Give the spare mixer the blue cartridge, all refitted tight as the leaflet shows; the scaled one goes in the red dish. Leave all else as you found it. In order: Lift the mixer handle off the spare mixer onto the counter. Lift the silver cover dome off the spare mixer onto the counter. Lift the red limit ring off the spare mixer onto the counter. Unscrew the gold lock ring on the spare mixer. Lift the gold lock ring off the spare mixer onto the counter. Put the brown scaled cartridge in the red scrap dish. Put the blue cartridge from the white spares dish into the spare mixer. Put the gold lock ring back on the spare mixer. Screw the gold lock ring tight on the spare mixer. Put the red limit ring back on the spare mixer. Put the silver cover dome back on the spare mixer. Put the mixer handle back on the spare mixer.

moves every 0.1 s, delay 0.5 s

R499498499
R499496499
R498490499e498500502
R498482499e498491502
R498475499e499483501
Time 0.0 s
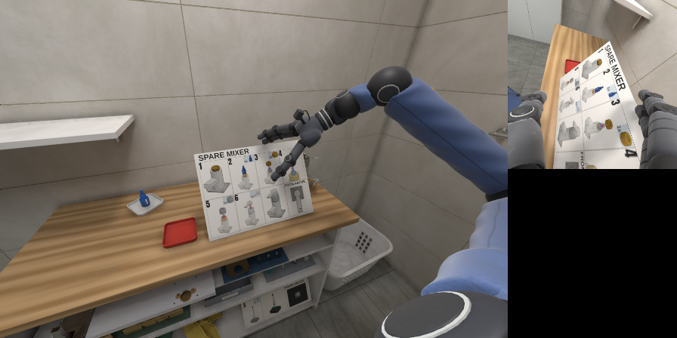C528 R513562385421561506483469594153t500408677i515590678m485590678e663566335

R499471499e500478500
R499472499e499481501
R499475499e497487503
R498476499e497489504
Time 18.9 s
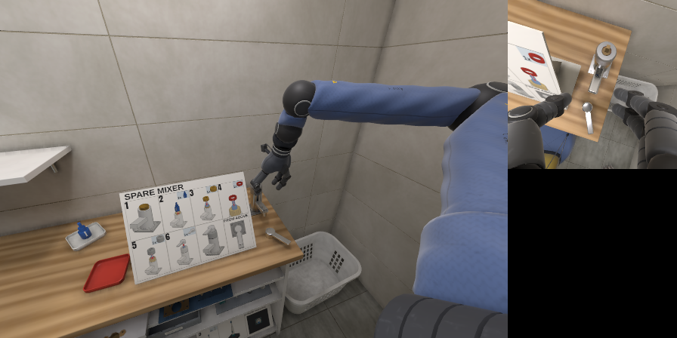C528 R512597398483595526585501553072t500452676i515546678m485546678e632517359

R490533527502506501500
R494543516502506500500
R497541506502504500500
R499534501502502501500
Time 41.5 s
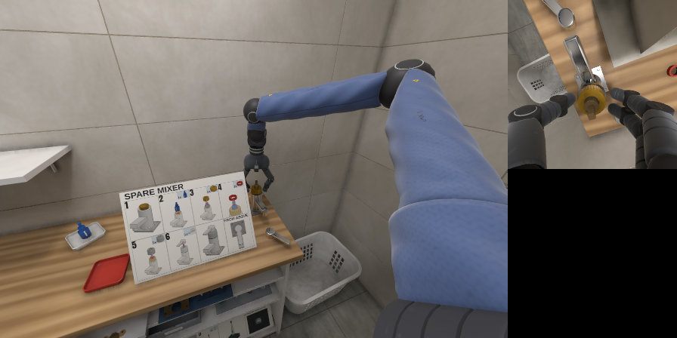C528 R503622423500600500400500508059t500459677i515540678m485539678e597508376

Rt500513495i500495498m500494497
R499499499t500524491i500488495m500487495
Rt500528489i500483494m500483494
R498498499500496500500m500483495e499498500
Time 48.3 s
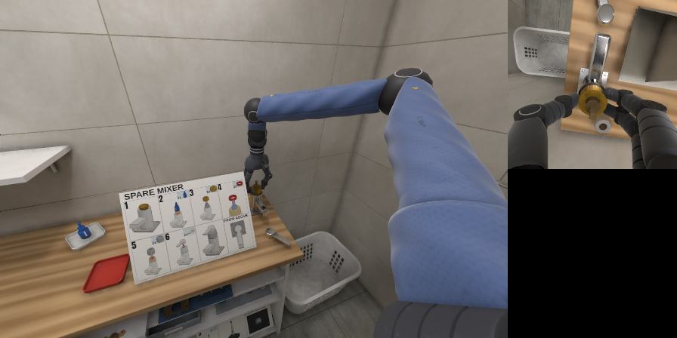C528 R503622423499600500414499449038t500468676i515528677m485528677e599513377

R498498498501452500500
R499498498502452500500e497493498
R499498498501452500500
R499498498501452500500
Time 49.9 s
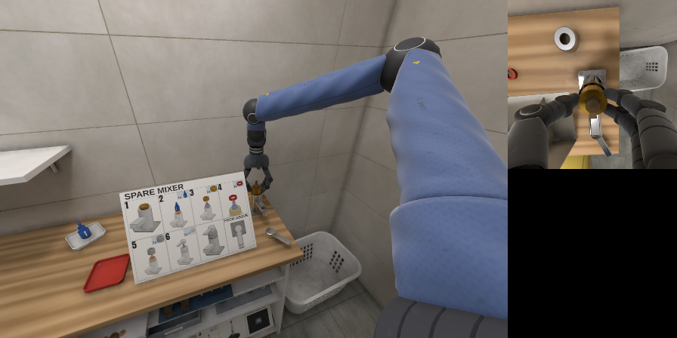C528 R503622424500600500596500529038t500468676i515529677m485529677e593497373

R500498499500494501500t500498500i500502500m500502500
R500498499500498500500t500497500i500503500m500503500
R499498499500513500500t500497500i500504500m500504500
R499499499499533500500t500494500i500507500m500507500
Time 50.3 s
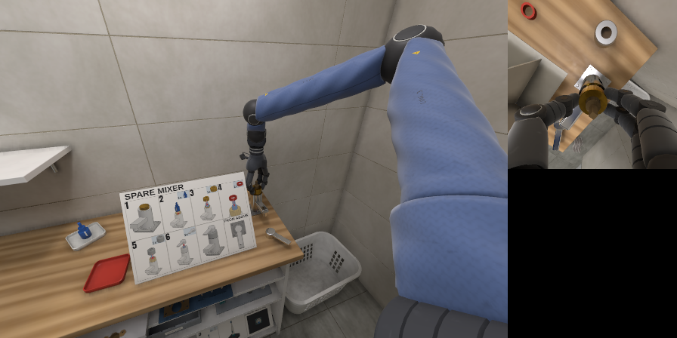C528 R503622424500600500550500587038t500468676i515529678m485529677e590491371

R500499499499545501500t500496500i500506500
R500498499500548501500t500497500
R500498498500548500500e504512505
R499499498499548500500i500501500
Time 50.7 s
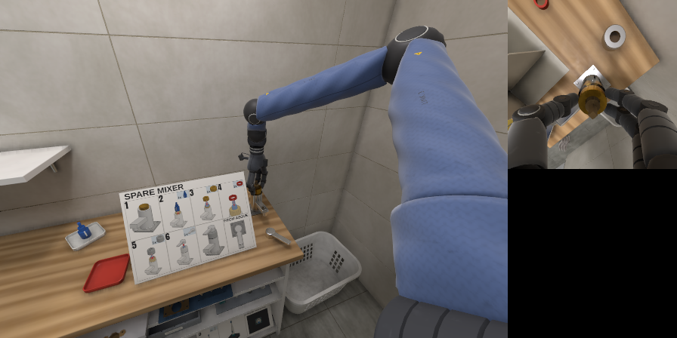C528 R503621423500600500546500589044t500465676i515531678m485532678e591492371

R499498498500548500500e501511505
R500499498500549500500
R500499499500548500500e503511504
R500498499500548500500
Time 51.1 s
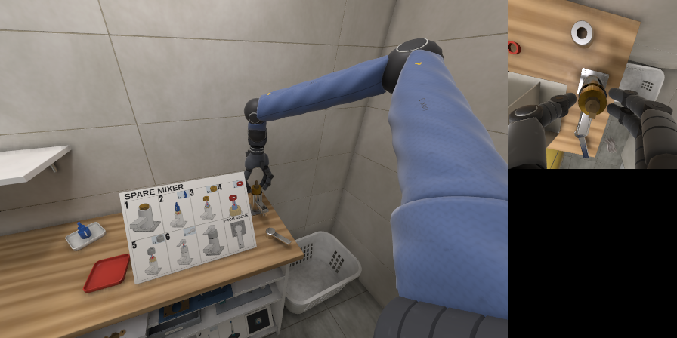C528 R503621424499600500591501541055t500461676i515538678m485538678e594498373

R499498498499548500500e502510504
R499499498499548501500
R499499499500548500500e503510503
R500498499500548500500
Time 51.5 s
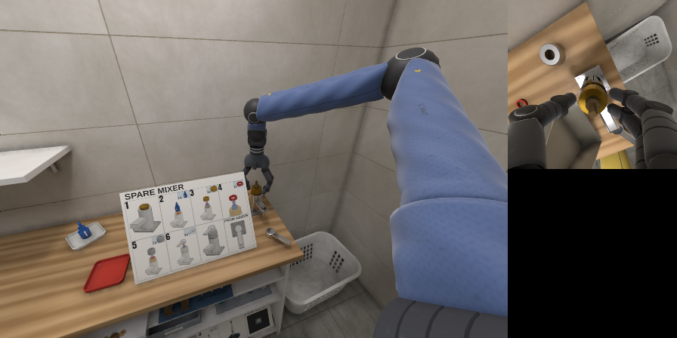C528 R503622423499600500595500470056t500460676i515538678m485538678e596502374

R499498499500548500500e502509503
R500498499500548500500
R500498499499549500500
R499499498499549501500e502509503
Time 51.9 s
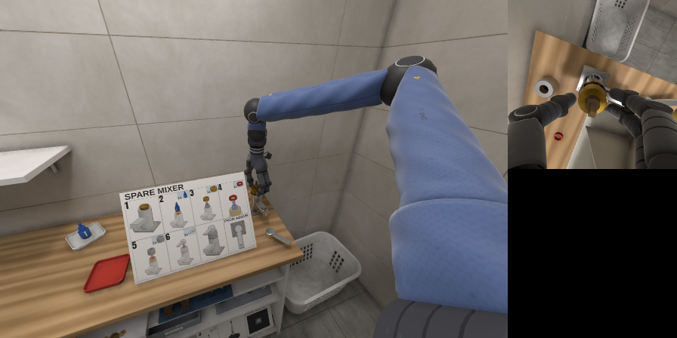C528 R503622423499600499551500414056t500460676i515538678m485538678e597506375

R499499498500548500500
R499498499500548500500
R500499499499548500500e502508502
R500499499499547500500t500501500i500499500m500499500
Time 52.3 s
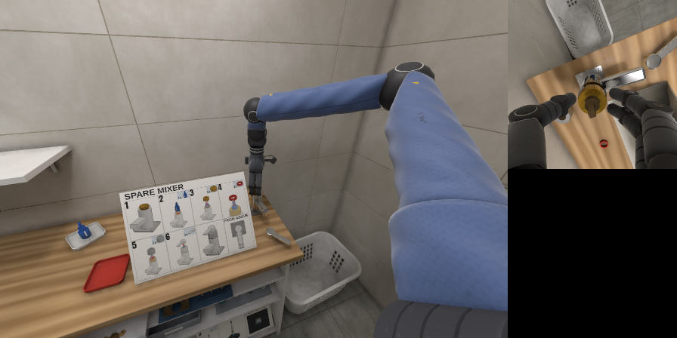C528 R503621424499600500472500404056t500460676i515538678m485538678e598511377

R500498499500532500500t500510500i500490500m500491500e501504501
R500498498t500512500i500488500m500489500e500497499
Rt500512500i500488500m500489500e499496499
Rt500503499i500500499m500501500
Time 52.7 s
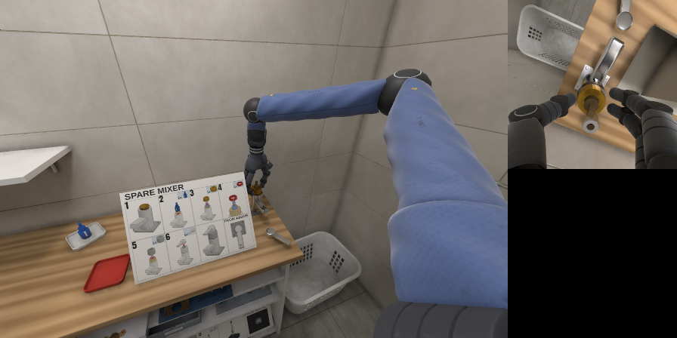C528 R503622423499600499415499447056t500460676i515538678m485538678e599513377

Rt500512496i500494498m500495498
Rt500522492i500487495m500488496
R499498498500498500500t500527489i500482494m500483494
R498498498500485500500t500526490m500484495
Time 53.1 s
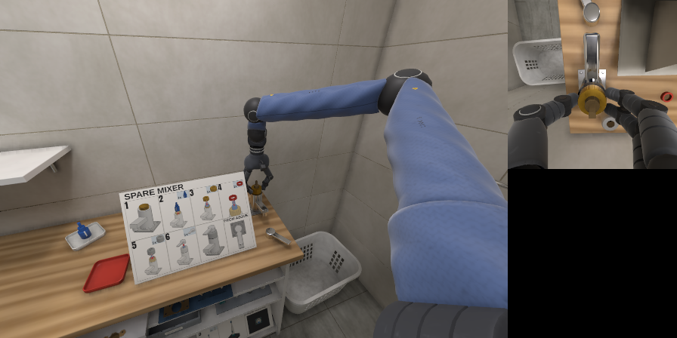C528 R503622423500600500404500474042t500466677i515530678m485530678e599513377

R498497498501466500500t500528490i500480494m500481495e498497500
R498497498501455500500
R498497498501452500500e496494499
R498497498500451500500
R498497498500451500500e496493499
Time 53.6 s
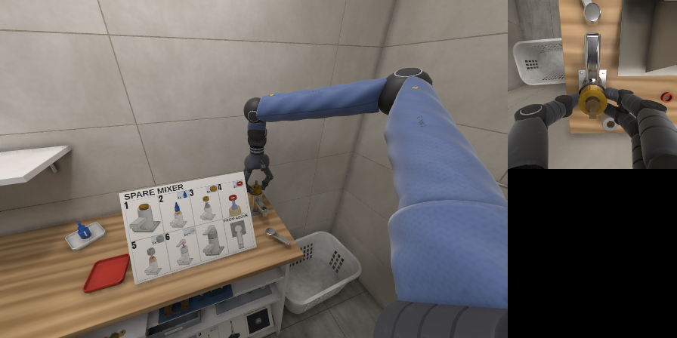C528 R503622423500600499405500470038t500468676i515529677m485529677e599512377

R498497498501451500500
R498497498502451500500e496492498
R498497498501452499500
R498497498501452499500
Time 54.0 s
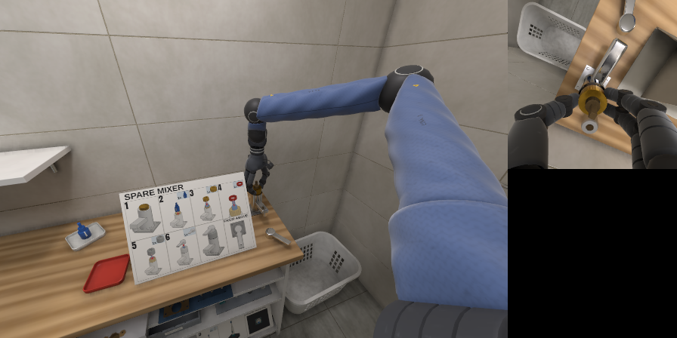C528 R503622423499600500442499419038t500468676i515528677m485528677e598509376

R498497498501451500500e497493498
R499497498501451500500
R499497498501451500500e497493498
R499497498501452500500
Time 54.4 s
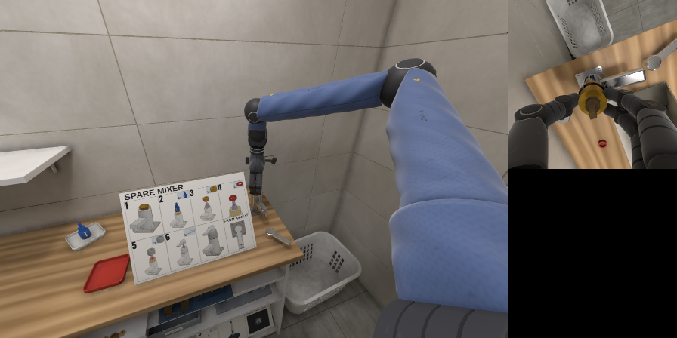C528 R503622423499600499510500400038t500468676i515529677m485528677e596505375

R499497498501452500500e497491497
R499497498501452500500
R499497498501451500500e497491497
R500497498501451501500
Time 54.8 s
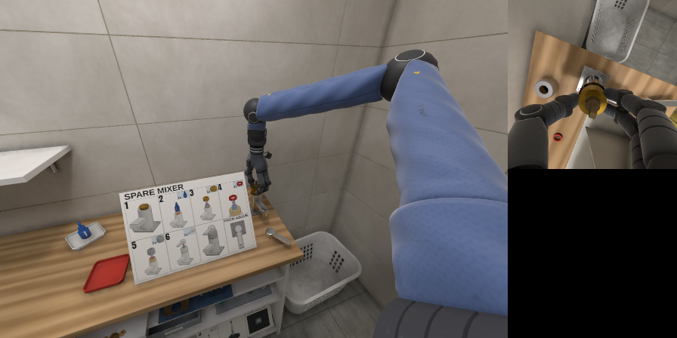C528 R503622423500600499573499431038t500468676i515529677m485528677e595502374

R500498498500451501500e497491496
R500498499500450500500
R499497499501450500500
R499498499501454501500t500521493i500485496m500486496
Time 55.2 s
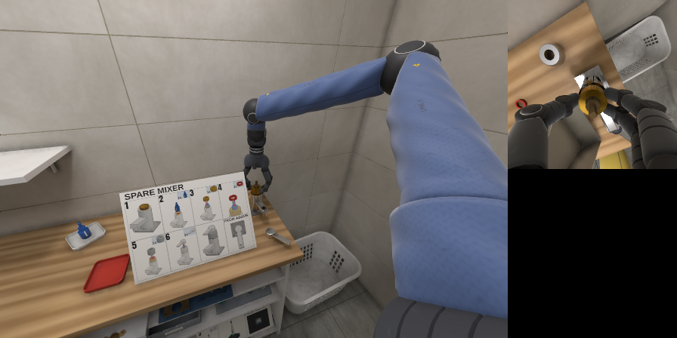C528 R503622423500600499599500488038t500469676i515529677m485528677e593498373

R500498499500470501500t500507498i500495499m500495499
R500498499500487500500t500499500i500501500m500501500e501505502
R499498499500495500500t500498500i500502500m500502500
R499498499500500500500t500497500i500503500m500503500
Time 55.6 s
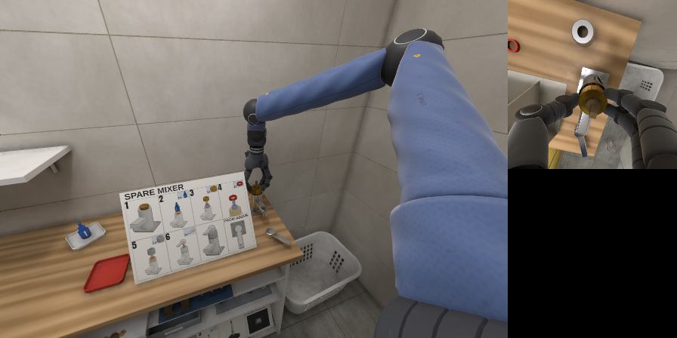C528 R503621423500600500575500566038t500469676i515529677m485529678e590492371

R499498499500519501500t500497500i500504500m500504500
R500498499500538501500t500493500i500507500m500508500
R501499498499547500500t500495500m500506500e505513506
R499499498499548500500t500497500
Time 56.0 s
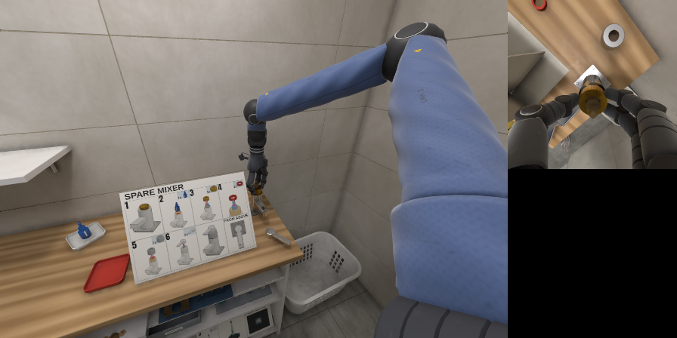C528 R503621423500600500545500589041t500467677i515530678m485530678e590491371

R499498499500548500500
R500499499500548500500e505513505
R500499498500548500500
R499498498500548500500e503511504
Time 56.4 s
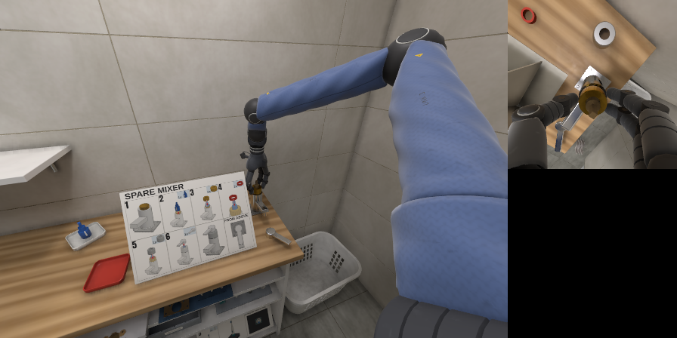C528 R503621424499600500574501567052t500462677i515536678m485536678e593495372

R499498498499548500500
R499498499499548501500e503511504
R500499499500548500500
R500499499500548500500
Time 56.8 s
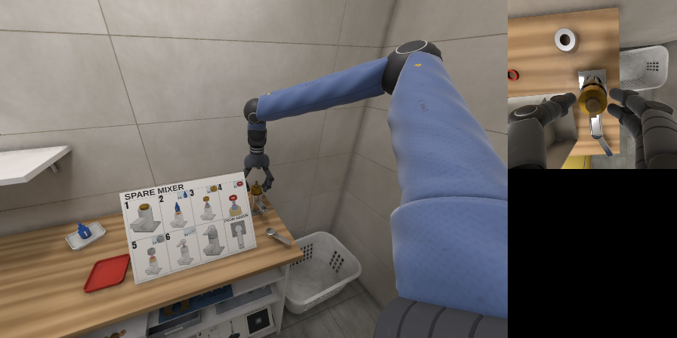C528 R503622424500600500600500501056t500460677i515538678m485538678e595500374

R499499498500548500500e503510503
R500498499500548500500
R500498499500548500500
R500499499499548501500e502510503
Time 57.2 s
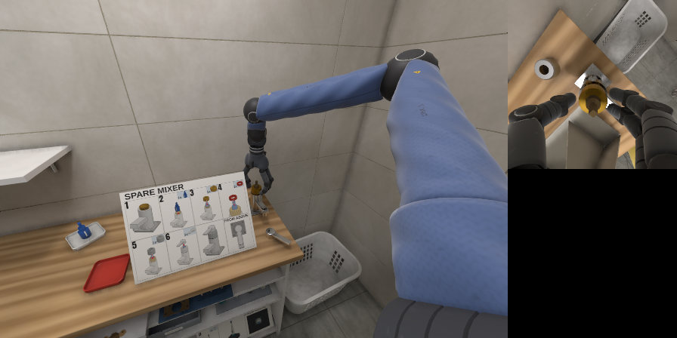C528 R503621423499600499581500441056t500460677i515538678m485538678e596503374

R500499499499548500500
R499497498500548500500
R498498498500548500500e502509503
R500499498499548500500
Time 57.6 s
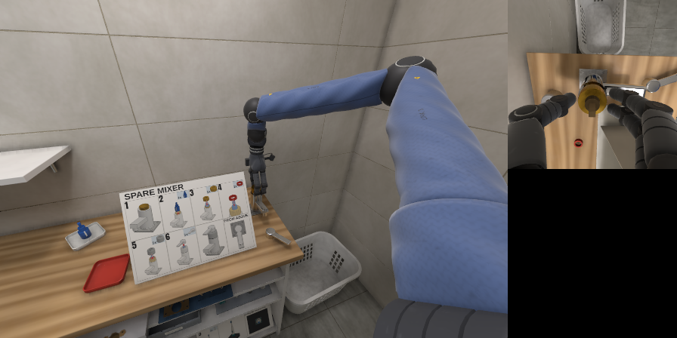C528 R503621424500600500512500401056t500460677i515538678m485538678e598508376

R500498499499548500500e501508503
R500499499500545500500t500504500i500496500m500496500
R499498499500527500500t500512500i500488500m500488500e500502501
R500499498500507500500t500512500e499496499
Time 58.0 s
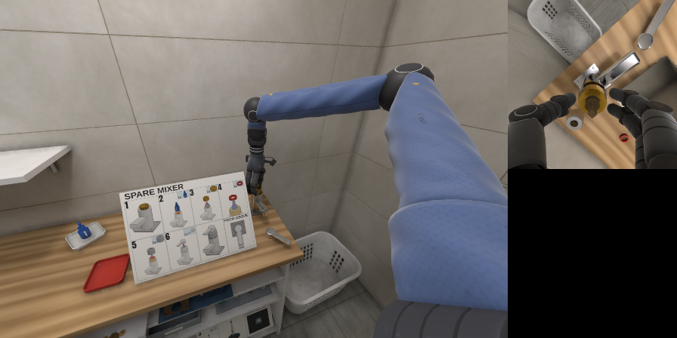C528 R503621423499600500443500418056t500460677i515538678m485538678e599511377

Rt500507500i500489500m500489500
Rt500506498i500499499m500499499
Rt500516494i500492497m500492497
Rt500527490i500484494m500485494
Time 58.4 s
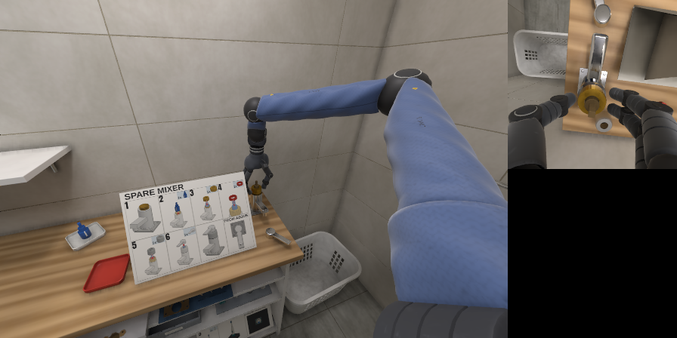C528 R503621423500600500404500472053t500462677i515537678m485537678e599513377

R498498498500496500500t500526490m500484494
R498497498500480500500t500528490i500480494m500481494
R498497498501462500500e498495499
R498497498501453500500
